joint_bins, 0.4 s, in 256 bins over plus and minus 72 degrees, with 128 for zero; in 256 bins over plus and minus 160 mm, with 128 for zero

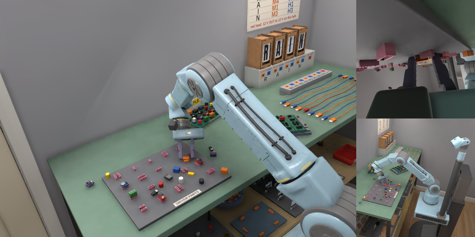R joints -12 49 -24 85 -4 114 -24, 542 52 25, -56 40 -73, -59 -81 1, 28. Torso joints 436. Base. Camera -110 469 577, 75 -47 -47, -57 -82 -8

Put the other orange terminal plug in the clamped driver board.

128 128 128 128 128 128 128 0 128 128 128 128
